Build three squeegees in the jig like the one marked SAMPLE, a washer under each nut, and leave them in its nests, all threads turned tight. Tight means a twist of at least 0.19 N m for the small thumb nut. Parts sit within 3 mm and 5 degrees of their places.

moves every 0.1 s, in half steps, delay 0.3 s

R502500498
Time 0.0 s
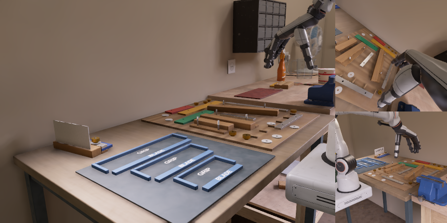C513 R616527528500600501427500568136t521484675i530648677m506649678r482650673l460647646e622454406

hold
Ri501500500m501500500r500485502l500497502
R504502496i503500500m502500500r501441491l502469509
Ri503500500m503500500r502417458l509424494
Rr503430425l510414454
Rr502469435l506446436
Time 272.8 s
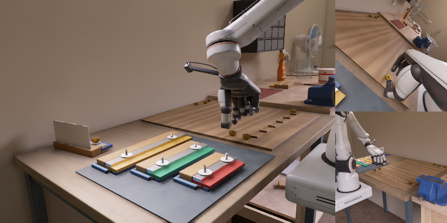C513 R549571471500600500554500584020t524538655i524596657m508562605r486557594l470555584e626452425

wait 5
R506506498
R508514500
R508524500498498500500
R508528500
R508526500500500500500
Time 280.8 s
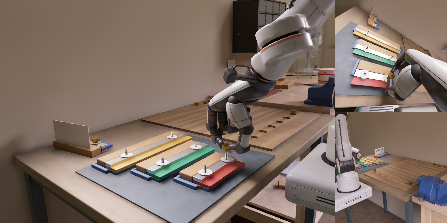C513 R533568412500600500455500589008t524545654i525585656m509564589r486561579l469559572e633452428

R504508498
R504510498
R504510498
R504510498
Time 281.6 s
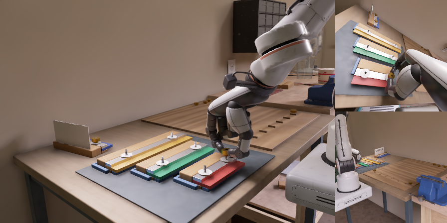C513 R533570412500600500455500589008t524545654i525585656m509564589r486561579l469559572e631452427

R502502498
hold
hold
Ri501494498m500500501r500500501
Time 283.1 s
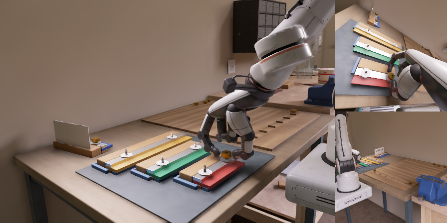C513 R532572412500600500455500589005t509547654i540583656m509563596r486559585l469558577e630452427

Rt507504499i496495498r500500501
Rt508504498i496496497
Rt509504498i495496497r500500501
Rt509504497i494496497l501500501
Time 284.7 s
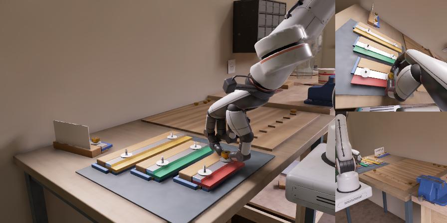C513 R532572412500600500455500589013t520541655i530589657m509563599r486559588l470557579e630452427

Rt504508498i497492498
Rt507509498i495491497
Rt506506499i495494498
Rt506505499
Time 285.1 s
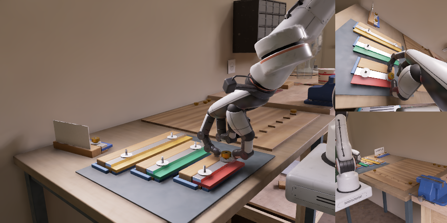C513 R532572412500600500455500589002t509549654i539581656m509563599r486559588l470557579e630452427

Rt507504498i495496497
Rt508504498i495496497
Rt509504498i494496497
Rt510505497i495495497
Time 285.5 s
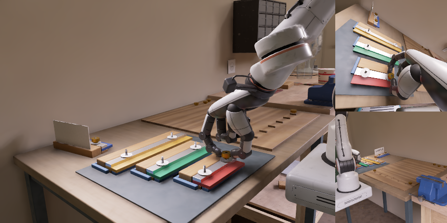C513 R532572412500600500455500589000t512550655i536580657m509563599r486559588l470557579e630452427

Rt510505497i495495497
Rt509506497i496494497
Rt507507497
Rt503500499i498501499
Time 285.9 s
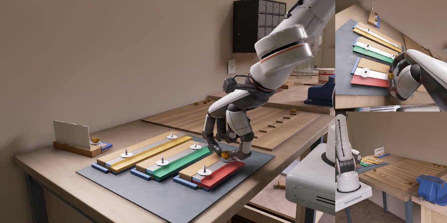C513 R533572412500600500455500589006t518546655i530584657m509563599r486559588l470557579e630452427

Rt502497499i500504499
Rt501496500i501505500
Rt497498500i504503500
Rt491501500i509499500
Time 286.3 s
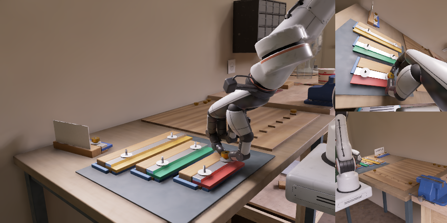C513 R533572412500600500455500589009t523544655i525586657m509563599r486559588l470557579e630452427

Rt487504500i512495500
Rt488506500i511494500
Rt494506500i504494500
Rt501508499i498493498
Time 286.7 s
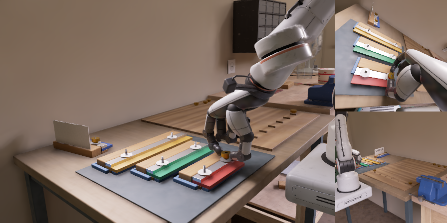C513 R532572412500600500455500589012t517542655i533588656m509563599r486559588l470557579e630452427

Rt506509498i495491497
Rt507507499i495493498
hold
Rt507504498i496495497
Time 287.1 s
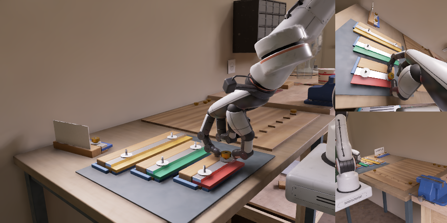C513 R532572412500600500455500589000t510550654i538580656m509563599r486559588l470557579e630452427

Rt508504497i496495496
Rt509504497i495496496
Rt510504497i494496497
Rt510505497i494495497
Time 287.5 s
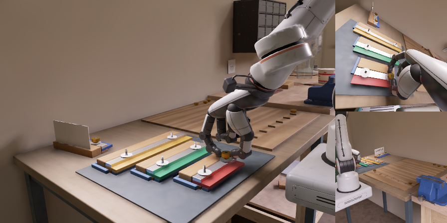C513 R532572412500600500455500589001t512549655i536581657m509563599r486559588l470557579e630452427

Rt509506497i494494497
Rt508507497
Rt504500500i497500500
Rt502498500i499503500
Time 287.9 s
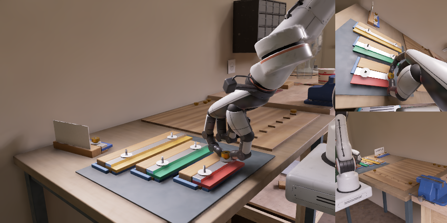C513 R533572412500600500455500589007t519545655i529584657m509563599r486559588l470557579e630452427

Rt501496499i500505499
Rt499497499i503503499
Rt493500500i507501500
Rt488503500i511497500
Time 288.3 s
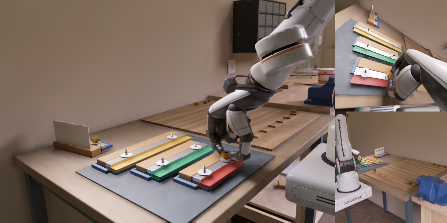C513 R533572412500600500455500589011t523543655i525587657m509563599r486559588l470557579e630452427

Rt487506500i512494500
Rt492506500i507494500
Rt499507499i501493499
Rt505509499i496492498
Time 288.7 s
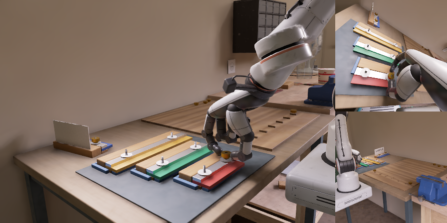C513 R532572412500600500455500589011t514543654i535587656m509563599r486559588l470557579e630452427

Rt506509498i495492497
Rt507506499i496494498
Rt507505498i496495497
Rt507504498i495495497
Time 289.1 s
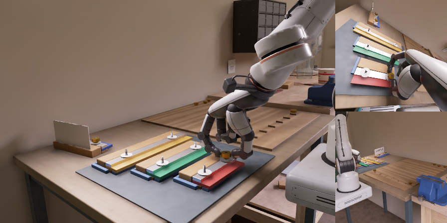C513 R532572412500600500455500589000t510550654i538580656m509563599r486559588l470557579e630452427

Rt508504498
Rt509504498i494495497
Rt510505497i494495497
Rt510506497i494495497
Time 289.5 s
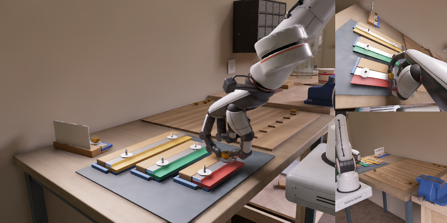C513 R532572412500600500455500589002t513549655i535582657m509563599r486559588l470557579e630452427

Rt509507497
Rt508508497
Rt504499499i499501499
Rt502496499i499504499
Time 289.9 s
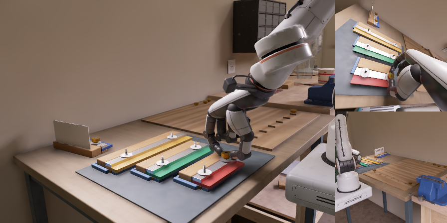C513 R533572412500600500455500589007t520545655i527584657m509563599r486559588l470557579e630452427

Rt500496499i500504499
Rt495498500i505502500
Rt490502500i510499500
Rt487505500i513495500
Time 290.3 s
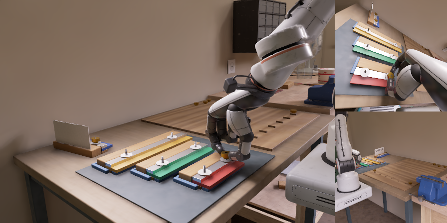C513 R533572412500600500455500589012t524542654i525587656m509563599r486559588l470557579e630452427

Rt490506500i510494500
Rt496507500i503494500
Rt502508499i497493498
Rt506509498i495491497
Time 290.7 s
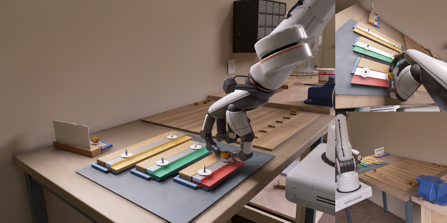C513 R532572412500600500455500589009t512544654i538586656m509563599r486559588l470557579e630452427

Rt507506498i496493497
Ri496494497
Rt507505498i495495497
Rt508505498i494495497
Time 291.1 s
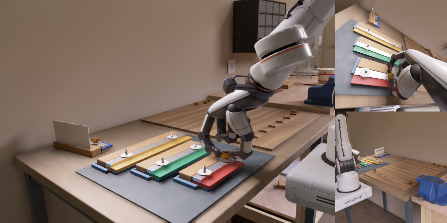C513 R533572412500600500455500589000t511550655i538580656m509563599r486559588l470557579e630452427

Rt509504498i494495497
Rt510505497i494495496
Rt510506497i494494497
Rt509507497
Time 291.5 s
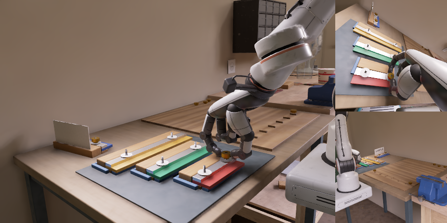C513 R533572412500600500455500589004t514547655i534583657m509563599r486559588l470557579e630452427

Rt507507497i497493497
Rt503500499i498500499
Rt502497499i499503499
Rt501496499i500504499
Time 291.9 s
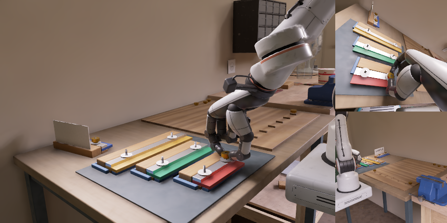C513 R533572412500600500455500589007t522545655i526585657m509563599r486559588l470557579e630452427

Rt498497500i503503500
Rt492500500i508500500
Rt487504500i512497500
Rt487506500i512494500
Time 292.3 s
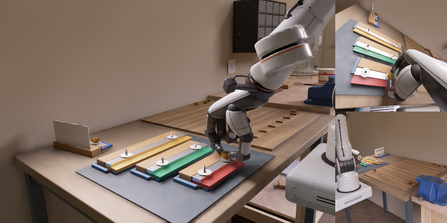C513 R532572412500600500455500589013t523541654i526589656m509563599r486559588l470557579e630452427

Rt493506500i506494500
Rt500507499i499493499
Rt505509498i495492497
Rt506509498i495492497
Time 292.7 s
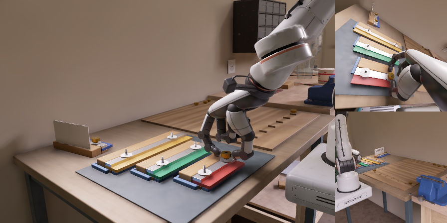C513 R532572412500600500455500589005t509547655i540583656m509563599r486559588l470557579e630452427

Rt507506499i496494498
hold
Rt508504498i495495497
Rt509504497i495495496
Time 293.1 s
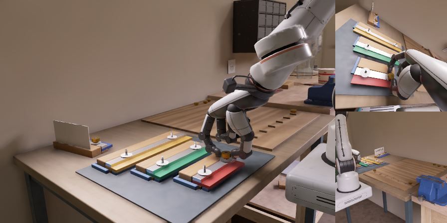C513 R532572412500600500455500589000t511550655i537581657m509563599r486559588l470557579e630452427

Rt510504497i494495496
Rt509505497i494495496
Rt509506497i495494497
Ri496494497
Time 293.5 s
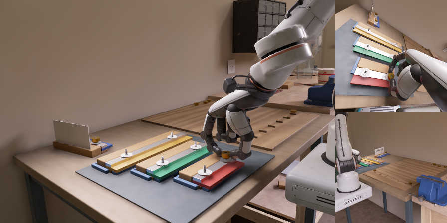C513 R533572412500600500455500589005t517547655i533583657m509563599r486559588l470557579e630452427

Rt506507497
Rt502498500i499502500
Rt501495500i500505500
Rt499496500i502505500
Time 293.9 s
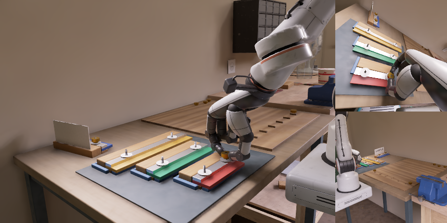C513 R533572412500600500455500589007t523545655i526584657m509563599r486559588l470557579e630452427

Rt494498500i506502500
Rt488502500i510498500
Rt486505500i512495500
Rt490507499i508494499
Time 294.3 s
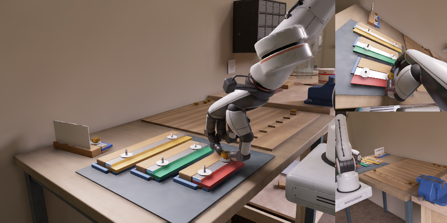C513 R532572412500600500455500589014t523541655i527589657m509563599r486559588l470557579e630452427

Rt498507499i502493499
Rt504509499i497492498
Rt507509498i495491497
Rt507506499i496494498
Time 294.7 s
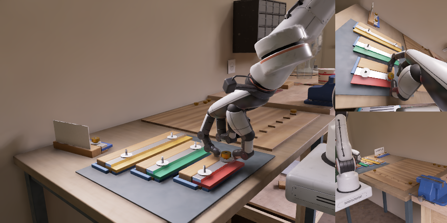C513 R532572412500600500455500589004t508548654i540582656m509563599r486559588l470557579e630452427

Rt507504498i496495497
Rt507504498i495495497
Rt508504498i495495497
Rt508504498i494496497
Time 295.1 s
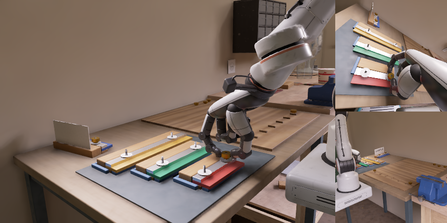C513 R533572412500600500455500589000t512550655i537580657m509563599r486559588l470557579e630452427

Rt509505497i494495496
Rt509505497i494495497
Rt509506497i496494497
hold
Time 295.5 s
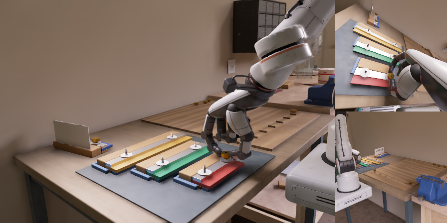C513 R533572412500600500455500589005t517547655i531583657m509563599r486559588l470557579e630452427

Rt503499500i499501500
Rt501496500i499504500
Rt500496499i500505499
Rt496498499i504503499
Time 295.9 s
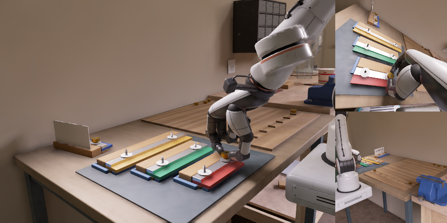C513 R533572412500600500455500589008t523545655i526585657m509563599r486559588l470557579e630452427

Rt491501500i509500500
Rt487504500i512496500
Rt489506500i511494500
Rt495506500i505494500
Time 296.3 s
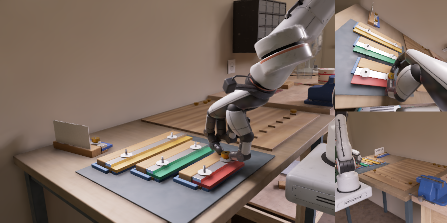C513 R532572412500600500455500589013t519542654i530589656m509563599r486559588l470557579e630452427

Rt502508499i499492499
Rt506509498i495491497
Rt507507499i495493498
Rt506505499
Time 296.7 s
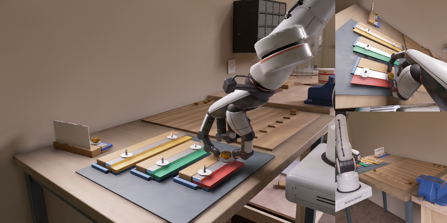C513 R532572412500600500455500589002t510549654i539581656m509563599r486559588l470557579e630452427

Rt506504498i495495497
Rt507504498i495495497
Rt508504497i494496496
Rt509505497i494496496
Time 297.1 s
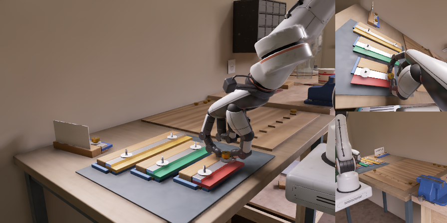C513 R532572412500600500455500589001t512550655i537580657m509563599r486559588l470557579e630452427

R504502498t510505497i495495497
Rt509506497i496494497
Rt508507497i497494497
Rt503500500i497501500
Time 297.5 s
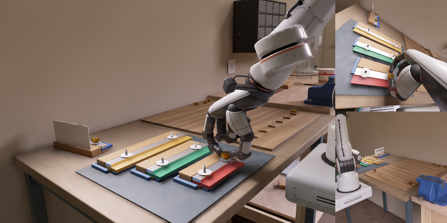C513 R533572412500600500455500589006t519546655i529584656m509563599r486559588l470557579e630452427

Rt502498500i499503500
Rt501496500i500505500
Rt498497499i502503499
Rt493499500i507501500
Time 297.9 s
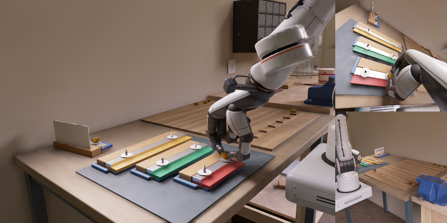C513 R533572412500600500455500589009t523544655i525586657m509563599r486559588l470557579e630452427

Rt488503500i512497500
Rt487506500i512495500
Rt492506499i507494499
Rt499507499i501493499
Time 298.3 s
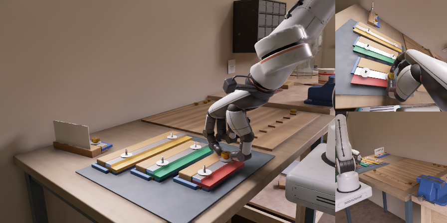C513 R533572412500600500455500589012t517542655i533588657m509563599r486559588l470557579e630452427

Rt505508499i496492498
Rt506509499i495491498
Rt506505499i496494498
Rt506504498i496495497
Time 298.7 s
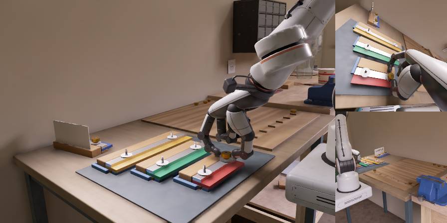C513 R533572412500600500455500589000t510550654i539580656m509563599r486559588l470557579e630452427

Rt507504498i495496497
Rt508504498i494496497
Rt509504498i494496497
Rt510505497i495495497
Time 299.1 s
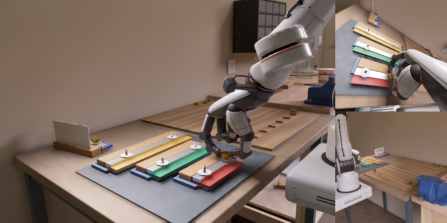C513 R533572412500600500455500589001t513549655i536581657m509563599r486559588l470557579e630452427

Rt510506497i496495497
Ri496494497
Rt507507497
Rt503499499i498502499
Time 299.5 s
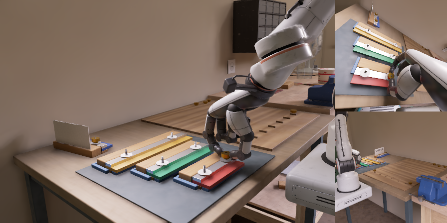C513 R533572412500600500455500589006t520546655i529584657m509563599r486559588l470557579e630452427

Rt502496499i500505499
Rt500496500i501504500
Rt495498500i505502500
Rt490502500i510498500
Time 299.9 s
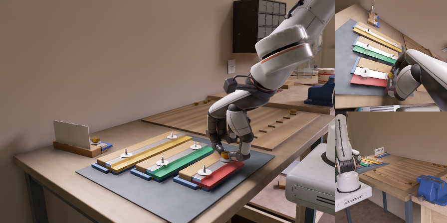C513 R533572412500600500454500589010t524543654i525587656m509563599r486559588l470557579e630452427

Rt486505500i512495500
Rt490506500i510494500
Rt496506499i503494499
Rt503508499i498493498
